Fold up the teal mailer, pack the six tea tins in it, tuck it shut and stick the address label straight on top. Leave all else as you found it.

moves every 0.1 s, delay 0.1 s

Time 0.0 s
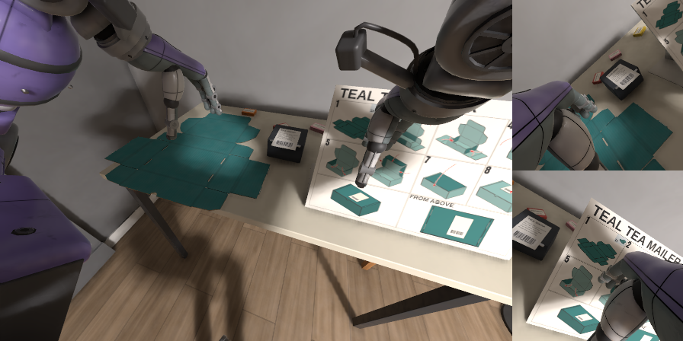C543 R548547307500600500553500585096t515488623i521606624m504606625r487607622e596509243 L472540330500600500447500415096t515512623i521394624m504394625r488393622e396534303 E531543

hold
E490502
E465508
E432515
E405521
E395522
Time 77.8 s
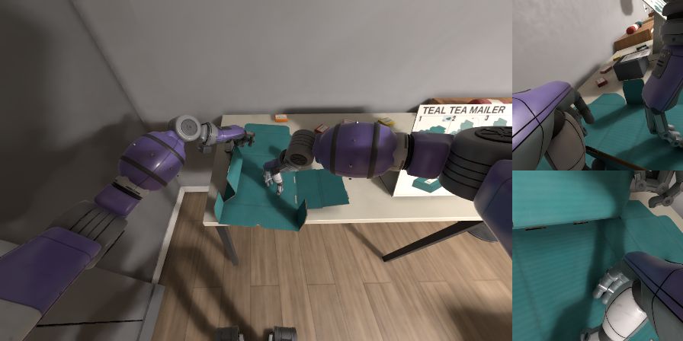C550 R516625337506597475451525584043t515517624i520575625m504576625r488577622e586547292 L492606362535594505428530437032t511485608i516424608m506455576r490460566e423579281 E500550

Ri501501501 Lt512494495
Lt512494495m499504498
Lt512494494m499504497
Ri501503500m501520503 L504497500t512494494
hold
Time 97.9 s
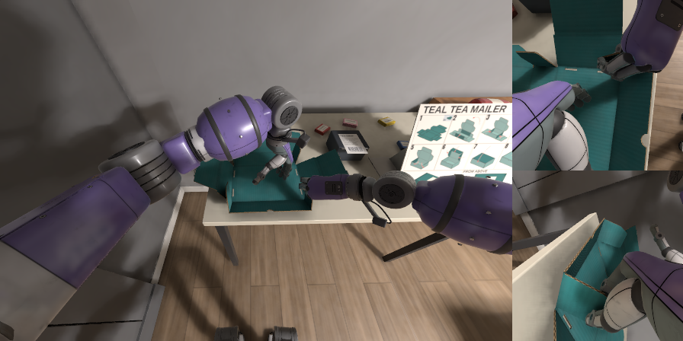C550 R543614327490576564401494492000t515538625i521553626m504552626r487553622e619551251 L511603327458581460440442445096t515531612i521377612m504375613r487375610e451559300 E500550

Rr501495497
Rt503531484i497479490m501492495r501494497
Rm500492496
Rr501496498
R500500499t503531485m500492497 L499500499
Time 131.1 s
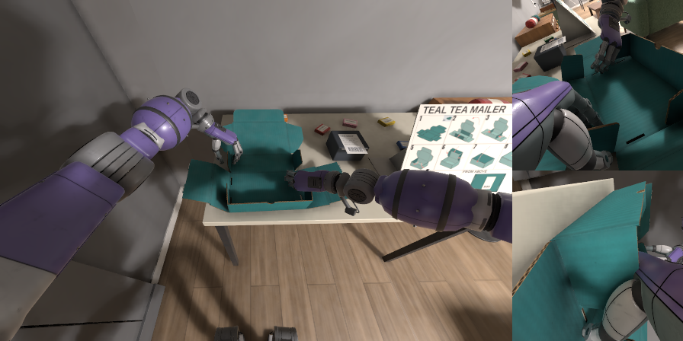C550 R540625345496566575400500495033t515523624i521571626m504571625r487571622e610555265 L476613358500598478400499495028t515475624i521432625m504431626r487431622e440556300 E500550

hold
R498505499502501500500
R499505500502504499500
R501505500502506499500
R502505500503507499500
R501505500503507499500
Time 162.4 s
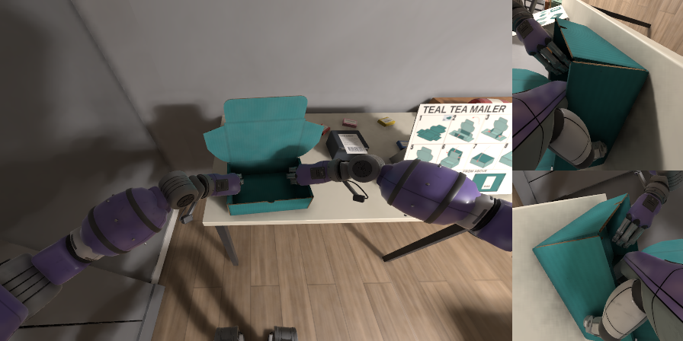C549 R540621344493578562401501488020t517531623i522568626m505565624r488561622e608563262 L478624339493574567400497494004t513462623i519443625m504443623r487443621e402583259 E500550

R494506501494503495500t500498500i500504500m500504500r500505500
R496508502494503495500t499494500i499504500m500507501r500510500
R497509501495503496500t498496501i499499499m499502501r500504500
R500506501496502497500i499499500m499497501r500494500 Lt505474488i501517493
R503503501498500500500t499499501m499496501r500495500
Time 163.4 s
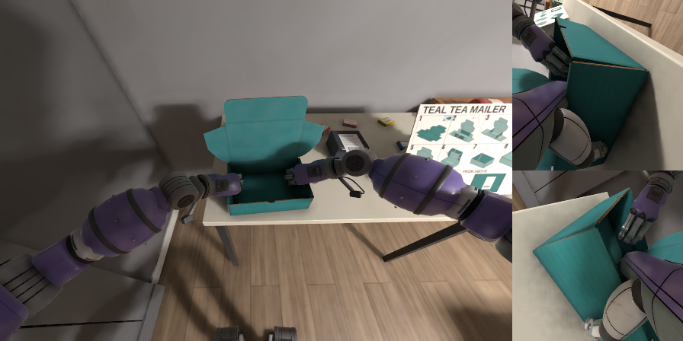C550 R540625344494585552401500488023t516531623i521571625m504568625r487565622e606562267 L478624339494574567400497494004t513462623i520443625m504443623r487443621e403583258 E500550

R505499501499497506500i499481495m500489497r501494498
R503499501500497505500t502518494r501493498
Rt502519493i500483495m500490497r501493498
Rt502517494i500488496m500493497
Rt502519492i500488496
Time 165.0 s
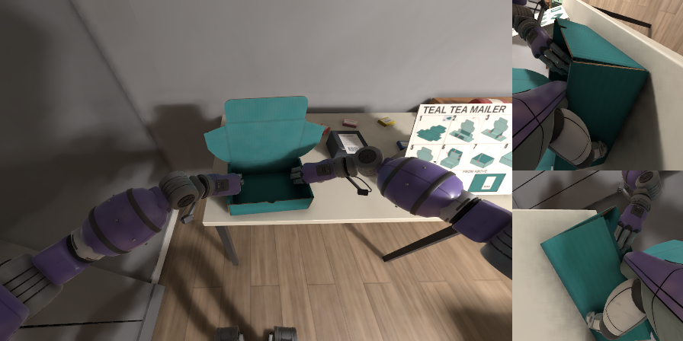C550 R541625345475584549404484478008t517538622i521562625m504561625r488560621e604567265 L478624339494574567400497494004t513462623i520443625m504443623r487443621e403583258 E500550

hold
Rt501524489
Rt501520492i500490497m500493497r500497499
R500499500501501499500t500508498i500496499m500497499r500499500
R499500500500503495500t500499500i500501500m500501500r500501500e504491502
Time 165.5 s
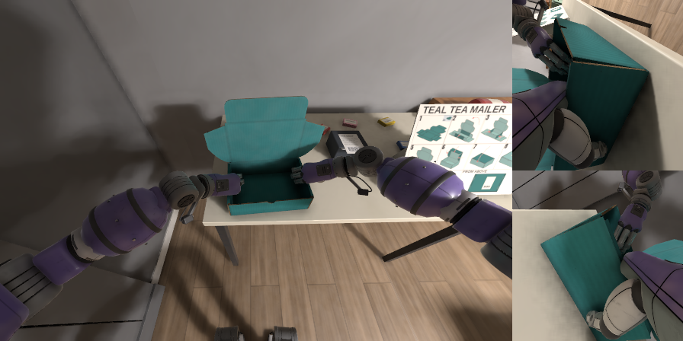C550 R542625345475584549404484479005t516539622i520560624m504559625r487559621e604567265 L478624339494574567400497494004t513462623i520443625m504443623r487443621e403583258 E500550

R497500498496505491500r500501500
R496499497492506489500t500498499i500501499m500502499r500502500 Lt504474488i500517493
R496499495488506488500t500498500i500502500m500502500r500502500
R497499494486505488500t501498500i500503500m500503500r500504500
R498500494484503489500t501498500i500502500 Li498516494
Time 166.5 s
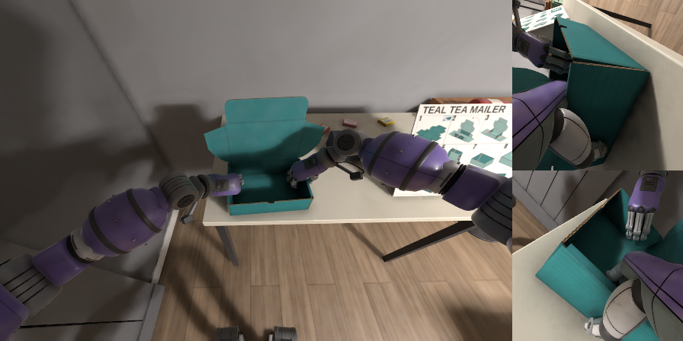C550 R541625339507598518401509491017t515530624i521564626m504560626r487561622e600558277 L478625339494574567400497494004t513462623i522443625m504443623r487443621e403583258 E500550

R501501501499499502500i500495500m500494500r500494500
R502501501499499504500i500495500m500500499
R503501501499499506500i500494500m500501499r500500499
R504501501499499508500i500496500
R504500501500499508500t501508498i500496498m500495499r501497499
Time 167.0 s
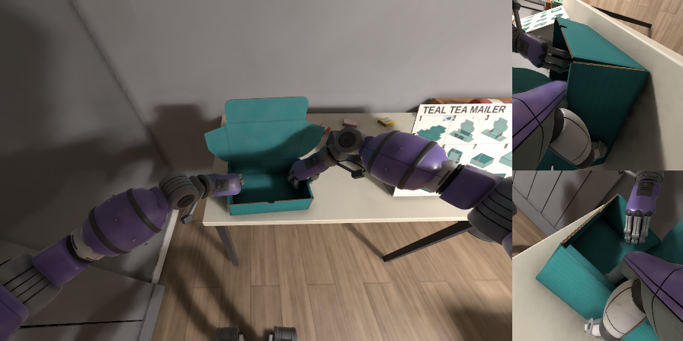C550 R541625339502599515401504489014t515529624i521558626m504558625r487556622e599559277 L478625339494574567400497494004t513462623i522443625m504442623r487443621e403583258 E500550

R504501501500500507500t502519494i499490495m501492498r501497499
R503501501500500505500t503528489i499484492m501489496r501496498
R503501501t503527488i498482492m501489495r501494498
Rt503525489m500489495 Li498517492
Rr500495498
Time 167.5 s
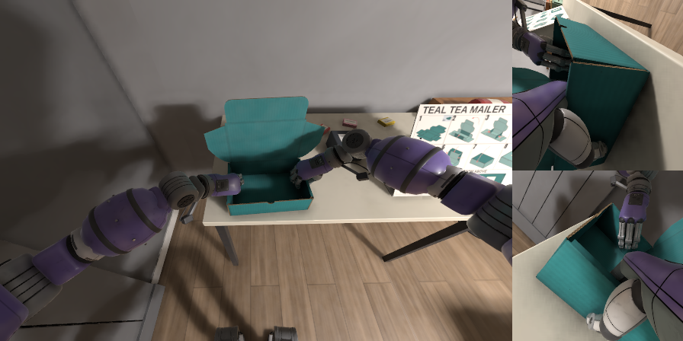C550 R541625339491599515401493488004t516537622i521555625m504555625r488555621e600561275 L478625339494574567400497494004t513462623i522443625m504442623r487443621e403583258 E500550

Rr500494498
Ri503483493
R502500502501501500500t503523490i503485493r501495498
R501500500507501499500t503519493i502487495m502491496e509496494
R501500498513502499500t501516494i498490496m502492496
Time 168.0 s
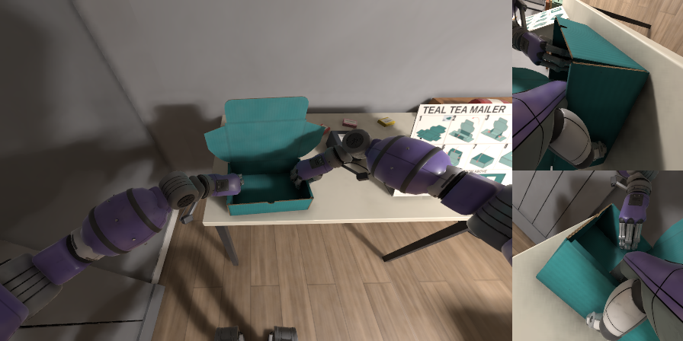C550 R541625339491598516401493488003t516536623i522555625m503555625r487554622e600561275 L478625339494574567400497494004t512462623i519443625m504442623r487443621e403583258 E500550

R501500497517502499500t501514495i499491496m501493496r501496498
R501500497518502500500t500513496i499492497
R501501497519502500500t500512496m500493496
R501501498519501499500t500511497i499493498m500494497r500497499
R501501498516501499500i499494498 Li501518492r500503499
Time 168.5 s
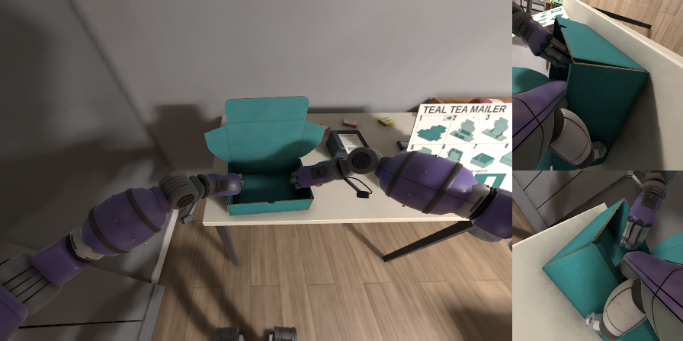C550 R541625338494589545401499489004t516535623i521555625m504555626r488554622e607560266 L478624339494574567400497494004t512462622i519443625m504442624r487443621e402583259 E500550

R501501499514501500500
R501501499512501500500t500511496
R501501499509501500500
R501503500507501500500t500510496
R501506500507500501500i500495498
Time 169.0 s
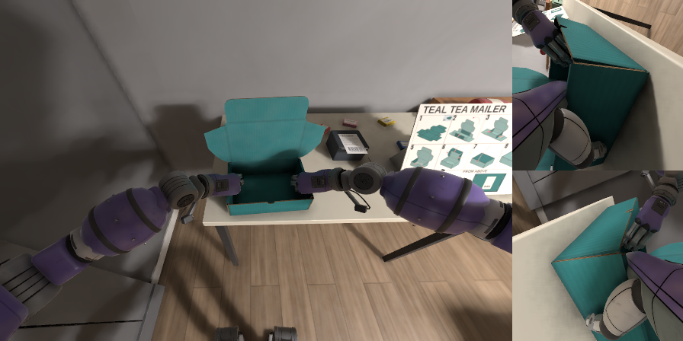C550 R541625338496579562400502491005t515535623i521555625m503555626r487555622e611560260 L478624339494574567400497494004t512462622i519443625m504442624r487443621e402583259 E500550

R501507500507500501500t500510497
R501510500507500500500
R501510499506499500500
R502510499505499500500t500511497i499494498m501495498
hold
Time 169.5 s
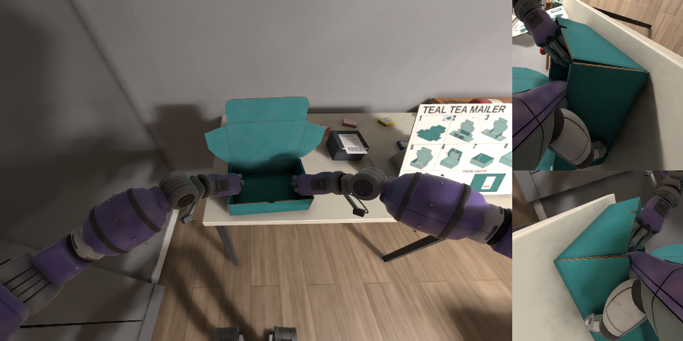C549 R541625339496575566400502492005t516534623i521555625m504554625r487554622e611561259 L478625339494574567400497494004t512462622i519443625m504442624r487443622e403583259 E500550

hold
R502512499506499501500
R502514499507499501500
hold
hold
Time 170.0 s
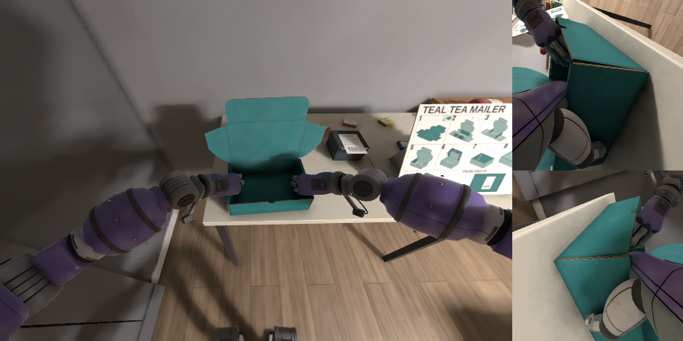C549 R541625339496575567400502492005t516535624i520555625m504554626r487554622e611561259 L479624340494574567400497494004t512461622i519443625m504442624r487443622e403583259 E500550

hold
R501509499t500505499i500497499m500498499r500499499 L498504500t502487495i501510496m500503499r500502499
R500505499t501500500i500499500m500499500r500499500 L499503500t500499500i500501500m500501500r500501500
R500504500507499501500t500499500i500501500m500501500r500501500 L499502500t500501500i500499500m500499500r500499500
Rt500498500i500502500m500502500r500502500 Lt500501500i499498500m500498500r500498500
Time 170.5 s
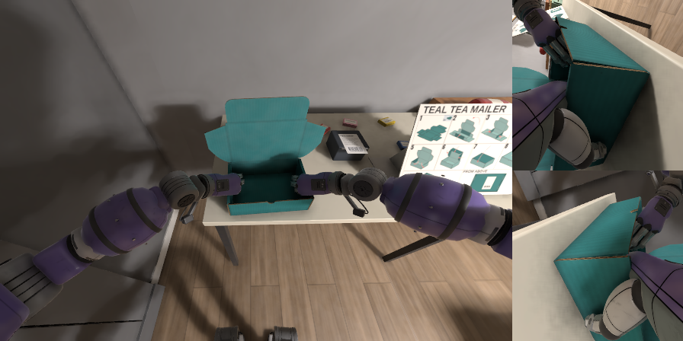C550 R541625339497574567400503492007t516534624i521555625m504555626r487555622e611561258 L479624339494574566400497494006t512463623i519442625m504442624r487443622e403583259 E500550

Rt499498500i500502500m500503500r500503500 Lt500501500i499498500m500497500r500497500
R500504499503499500500t499501500i500499500m500499500r500499500 L499501500500500500500t500499500i500500499m500499500r500499500
R501494500495499500500t499496500i500506500m500505500r500506500 L500491498494501500500t501506500i500495500m500494500r500493500
R501481503488499499500t499490500i500512500m500512499r501510499e500486512 L501479496487501499500t502513501i501488500m500488501r500488500
R500470506484500499500t500484500i500518500m500514499r500516500e498482517 L502470495483501498500t502519501i502481500m500485501r501483500
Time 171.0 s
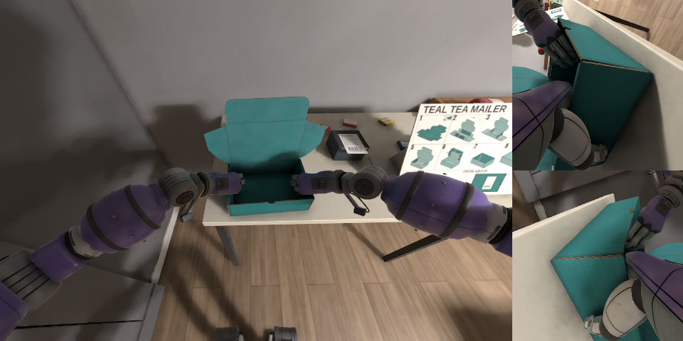C550 R541624339496575566400503492010t516532624i521557625m504557626r487556622e611561259 L478623338494577564400497494011t512465623i518439625m504439624r487439622e402582260 E500550

R499469504481500499500t500483500i500518500m500515499r500518500 L502470494482501498500t502517501m500485501r501486500
R500471501480500499500t500490500m500513500r500514500 L501471495482501498500i502491500m500492500r501491500
R500471499480500499500t500496500 L501472497481501498500m500496500
R500471497481500498500 L501472498480500499500
R500473497482500498500 L501473498481500499500
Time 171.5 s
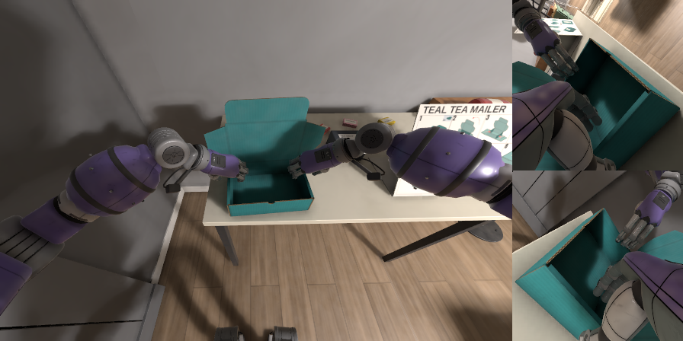C550 R541608339498594534400501491050t515514624i521579625m504579625r488579622e609553268 L479608335497594534400498497050t515485624i521421625m504421625r488421622e402573271 E500550

R500483498488500499500 L500482498488500499500
hold
R500500500 L500500499499500500500
hold
R502500497499501500500 L500498499t500502500i500498500m500497500r500497500
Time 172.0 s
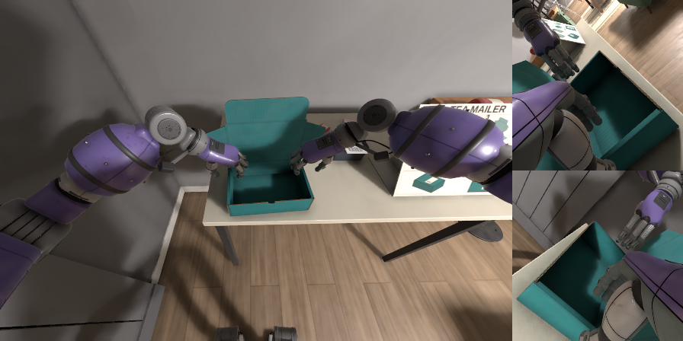C550 R541602337499598521400501491050t515514624i521579625m504579625r488580622e607550273 L480602333498598520400498498050t515486624i521421625m504421625r488421622e405569277 E500550

R516497483497508501500 L500480489498501501500t500508500i500492500m500492500r500492500
R531494466495517501500 L500461477496502502500t500510500i500490500m500490500r500490500
R541492457493521502500 L501450470496502502500
R540492456492521502500 L502450468496501501500i500497500
R540492457492522502500 L501450468496501501500
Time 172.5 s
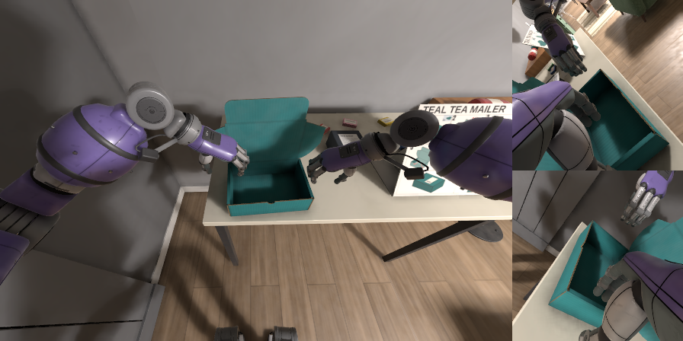C550 R554600323501599513401499514050t515514624i521579625m504579625r488580622e616546259 L479586324496599516400496500069t515495624i521411625m504411625r488411622e403565278 E500550

R540492456492522502500 L500450468497501501500
R541492456493521502500 L500450469498501501500e496474510
R538492459493520502500 L501448469
R523495474495513501500 L501448470500500500500
R508499491 L500450470501499499500
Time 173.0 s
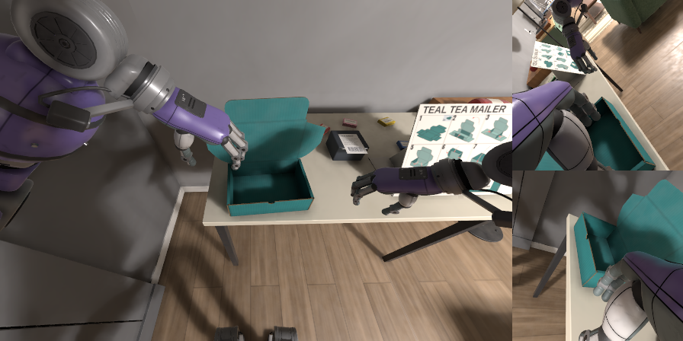C550 R572595302500600502412499548050t515514624i521579625m504579625r488580622e626529228 L480562309495599513400495501070t515496624i521411625m504411625r488410622e401552283 E500550

L500450467502498499500
L500453463503498499500
L500456458504499498500
L500463458503499498500
L500477472502499499500
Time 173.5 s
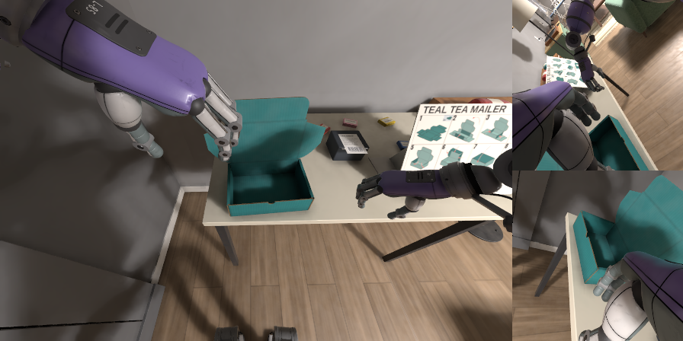C550 R574595300500600500414500551050t515514624i521579625m504579625r488580622e626527225 L479535289497598519400498498070t515496624i521411625m504411625r488410622e401537287 E500550

hold
L501499499
hold
L500500500
hold
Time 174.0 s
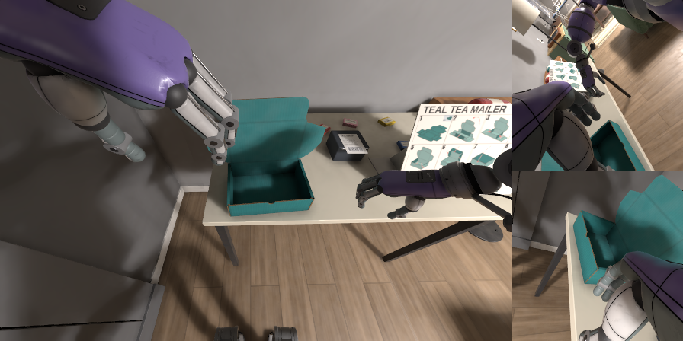C550 R574595300500600500414500551050t515514624i521579625m504579625r488580622e626527225 L479532284498598520400498498070t515496624i521411625m504411625r488410622e402531288 E500550

R500500499
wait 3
B501499498
B504496494
R501500500 B509492487
B515488479
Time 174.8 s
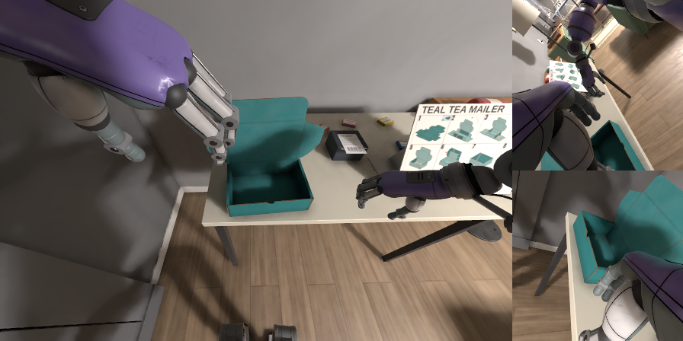C549 R574595299500600500414500551050t515514624i521579625m504579625r488580622e626527225 L479532284498598520400498498070t515496624i521411625m504411625r488410622e402531288 E500550

B520483472
B523479466
B527475460
B531472453
B535469448
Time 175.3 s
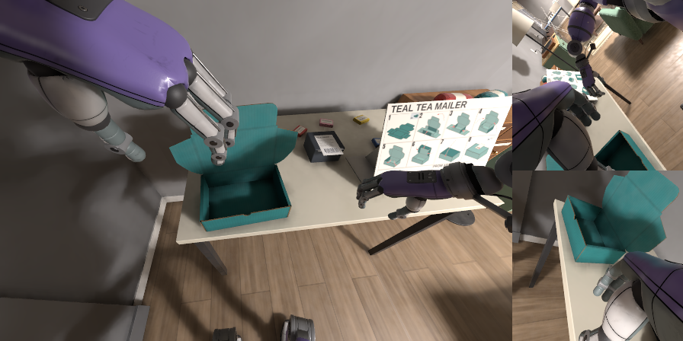C550 R575595299500600500414500551050t515514624i521579625m504579625r488580622e626527225 L479532284498598520400498498070t515496624i521411625m504411625r488410622e402531288 E500550

B537466444
B540463440
B542461438
B543460435
B545457431
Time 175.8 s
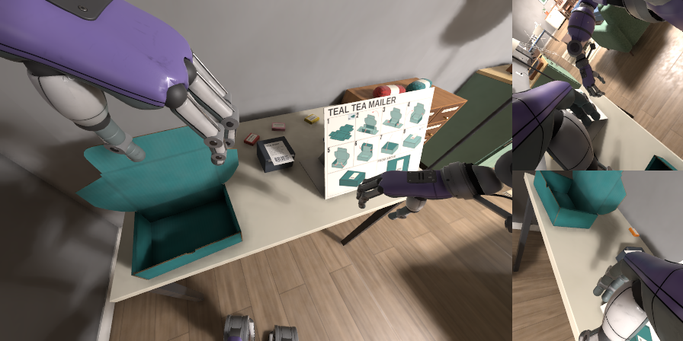C550 R574595299500600500414500551050t515514624i521579625m504579625r488580622e626526225 L479532284498598520400498498070t515496624i521411625m504411625r488410622e402531288 E500550

B546456430
B546456430
B545458432
B544459433
B543460434
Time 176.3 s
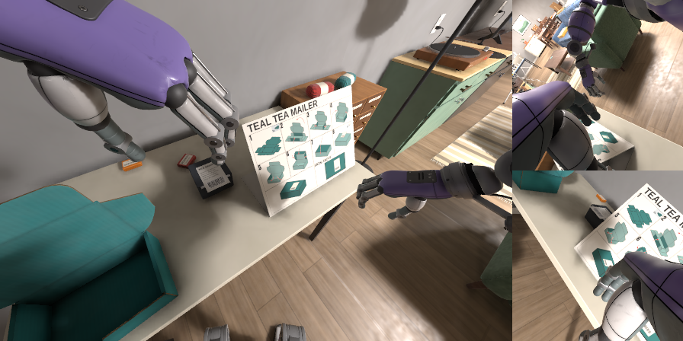C550 R574595299500600500414500551050t515514624i521579625m504579625r488580622e628526224 L479532284498598520400498498070t515496624i521411625m504411625r488410622e405531292 E500550

B541461437
B540463440
B537466445
B534469449
B529473456
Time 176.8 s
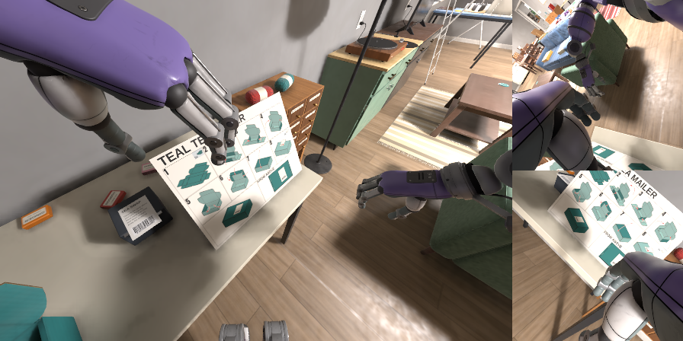C550 R574595299500600500414500551050t515514624i521579625m504579625r488580622e625526225 L479532284498598520400498498070t515496624i521411625m504411625r488410622e401531288 E500550

B526477462
B522480467
B517485475
B513489482
B508494489
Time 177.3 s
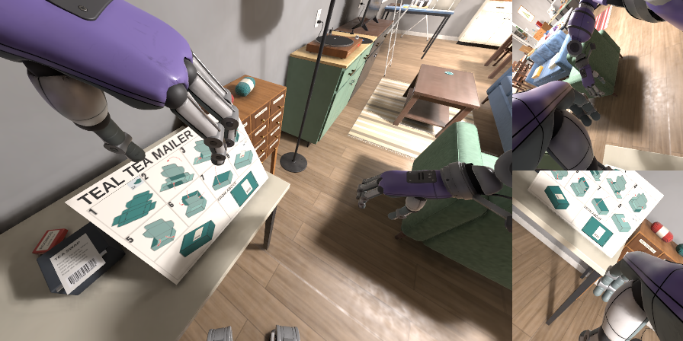C550 R574595299500600500414500551050t515514624i521579625m504579625r488580622e625526225 L479532284497598520400498498070t515496624i521411625m504411625r488410622e401531287 E500550

hold
hold
hold
hold
hold
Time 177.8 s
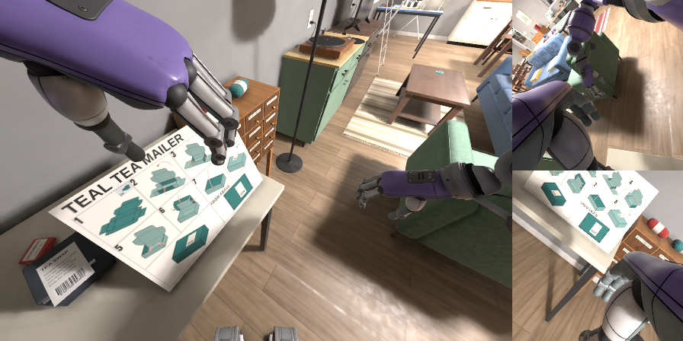C550 R574595299500600500414500551050t515514624i521579625m504579625r488580622e626527225 L479532284498598520400498498070t515496624i521411625m504411625r488410622e402531288 E500550

L503502512501489503500
L505503523502477506500
L506504530503471507500
L504504532504471506500e506475503
L500506533505472505500e501472497
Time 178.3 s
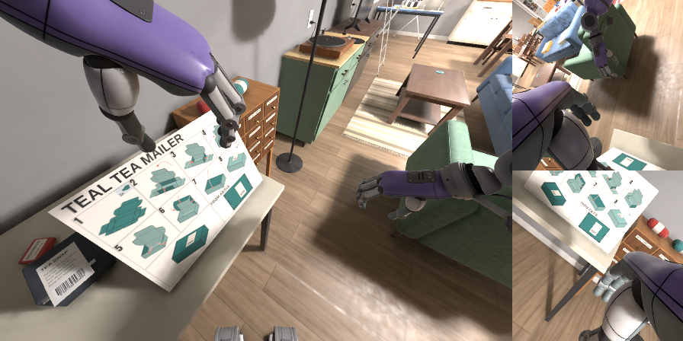C550 R574595299500600500414500551050t515514624i521579625m504579625r488580622e626527225 L481533292486597520404492472070t515496624i521411625m504411625r488410622e405526291 E500550

L495508535506471504500e499477496
L488512537507471503500e499487496
L482515540508471503500e494491494
L473519543508472502500e488498491
L466521544509474500500
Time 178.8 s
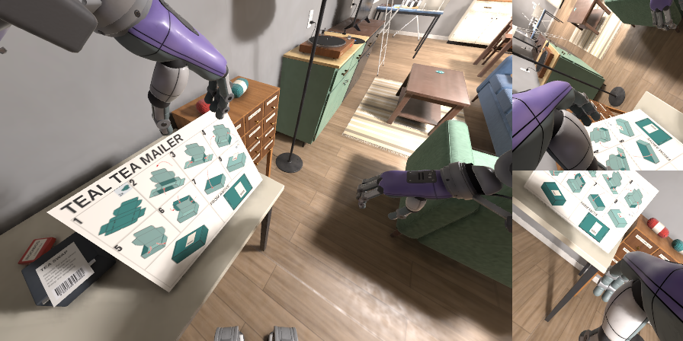C550 R574595299500600500414500551050t515514624i521579625m504579625r488580622e626527225 L476538310469593517431490428070t515496624i521411625m504411625r488410622e404516289 E500550

L460525543508477498500
L457527540507480497500
L456529537506483496500
L455531534505486495500
L455534532503489493500
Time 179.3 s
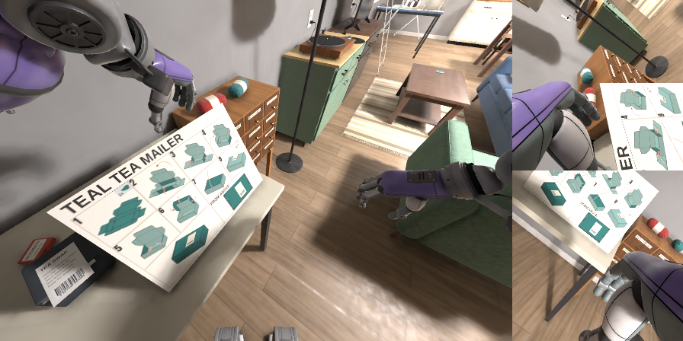C550 R574595299500600500414500551050t515514624i521579625m504579625r488580622e626526225 L457551332466593515465502407070t515496624i521411625m504411625r488410622e394525281 E500550

L455538531502491491500
L458543529500494488500
L463548527498496486500
L471552525496500485500
L478557524495503483500
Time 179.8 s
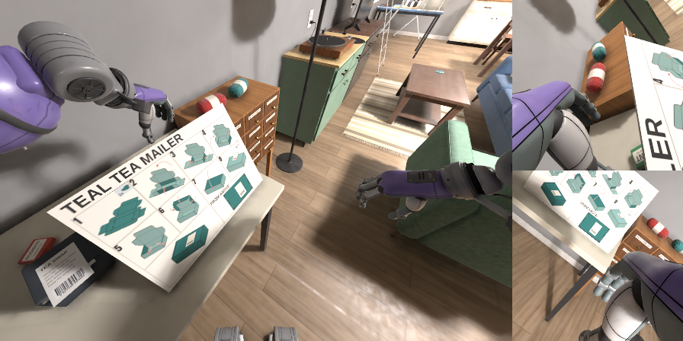C550 R574595299500600500414500551050t515514624i521579625m504579625r488580622e626526225 L437571347481598511479507402070t515496624i521411625m504411625r488410622e385535268 E500550

L485559523494505482500
L491561522493506482500e507518506
L497563522492507482500
L500556520493507483500
L500537513496504489500
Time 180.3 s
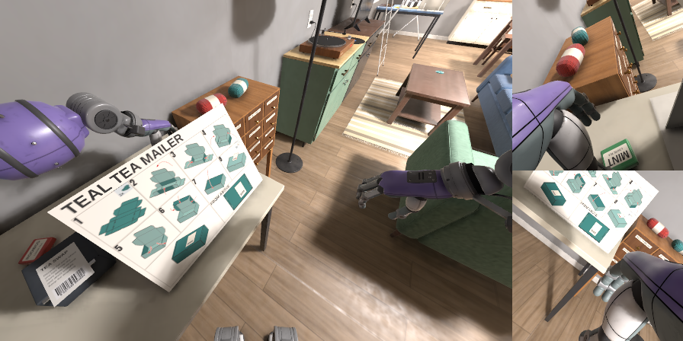C550 R574595299500600500414500551050t515514624i521579625m504579625r488580622e626527225 L432601359512599497471501404070t515496624i521411625m504411625r488410622e387545270 E500550

L499515505
hold
hold
L500500500500500500500
hold
